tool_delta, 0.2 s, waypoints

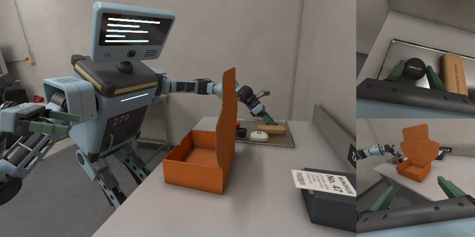R -294 134 457, 90 34 27, 30 -4 -95, 110. L 471 350 936, 62 73 -27, -40 0 -92, 57. Base. Camera 376, -2 30 95, 100 8 0

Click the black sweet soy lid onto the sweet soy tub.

R500500500 L515507472499500501497 B500500500
